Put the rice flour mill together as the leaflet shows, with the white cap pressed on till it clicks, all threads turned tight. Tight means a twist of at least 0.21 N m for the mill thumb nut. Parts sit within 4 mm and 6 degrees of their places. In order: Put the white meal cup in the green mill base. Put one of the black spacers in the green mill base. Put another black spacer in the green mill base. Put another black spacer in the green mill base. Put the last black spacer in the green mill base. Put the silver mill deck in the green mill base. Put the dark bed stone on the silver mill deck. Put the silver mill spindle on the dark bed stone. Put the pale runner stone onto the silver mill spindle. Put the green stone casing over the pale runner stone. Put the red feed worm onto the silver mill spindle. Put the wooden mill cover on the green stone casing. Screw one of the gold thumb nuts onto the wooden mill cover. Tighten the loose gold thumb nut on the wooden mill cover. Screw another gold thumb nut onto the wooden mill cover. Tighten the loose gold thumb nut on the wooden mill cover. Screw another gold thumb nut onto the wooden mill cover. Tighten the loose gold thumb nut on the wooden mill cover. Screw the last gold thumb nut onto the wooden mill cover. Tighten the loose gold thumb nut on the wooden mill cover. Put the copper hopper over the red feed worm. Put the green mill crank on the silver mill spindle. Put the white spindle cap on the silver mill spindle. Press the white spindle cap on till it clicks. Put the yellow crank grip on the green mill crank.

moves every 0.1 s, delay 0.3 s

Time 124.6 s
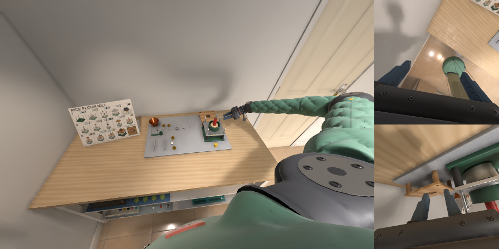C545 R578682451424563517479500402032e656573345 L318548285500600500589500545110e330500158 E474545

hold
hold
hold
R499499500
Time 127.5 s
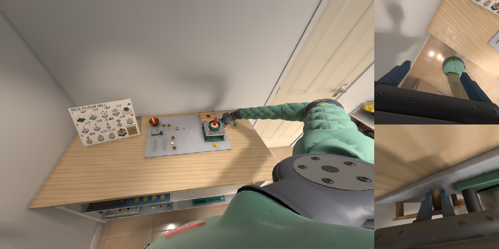C545 R565698454424563517479500402018e646585353 L318548285500600500589500545110e330500158 E474545

R499470499e504486500
R500469499
R500470499
R500470498
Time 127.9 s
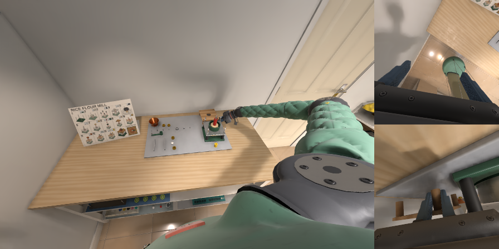C545 R565690453424563517479500402018e650579351 L318548285500600500589500545110e330500158 E474545

R500467498
R500460493
R501450487500501501500
R502450475500502501500
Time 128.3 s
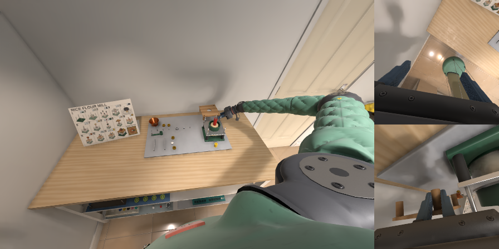C545 R565678454424563517478500402018e654573348 L318548285500600500589500545110e330500158 E474545

R502457465501502501500
R502467457501502501500
R503475451500502501500
R503484447500503501500
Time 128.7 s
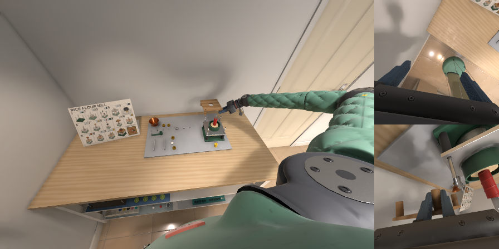C545 R566659446425563518476500403018e664563336 L318548285500600500589500545110e330500158 E474545

R503491446500503501500
R504497446500503500500
R503501452500503500500e513491475
R502511468
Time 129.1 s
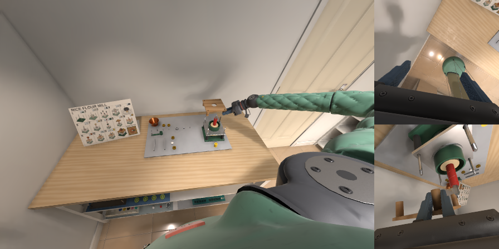C545 R567650425425563522472500404018e675555320 L318548285500600500589500545110e330500159 E474545

R500518486
R499522496
R500521500
R501511500
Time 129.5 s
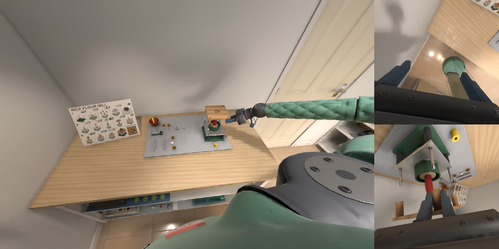C545 R568653409426563525469500405018e678552314 L318547286500600500589500545110e330499160 E474545

hold
hold
hold
hold
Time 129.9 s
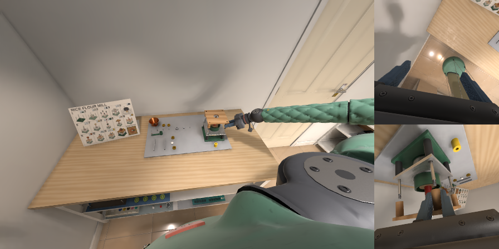C545 R568660408426563524469500405018e677554315 L318548286500600500589500545110e330499159 E474545

hold
R499502500
R499506500
R499506499
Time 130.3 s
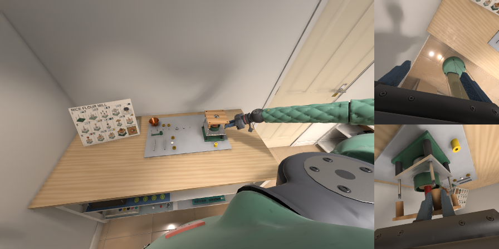C545 R568660408426563524469500405018e677554316 L318548285500600500589500545110e330499160 E474545

R500504499
R500501499
hold
hold
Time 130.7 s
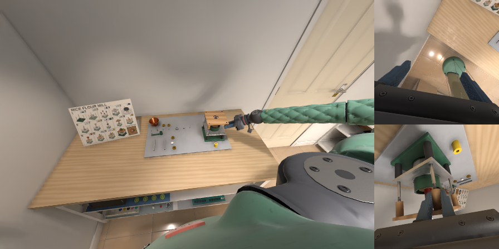C545 R568663408426563524469500405018e676555317 L318548285500600500589500545110e330499159 E474545

hold
R500511499
R500524499
R499529499
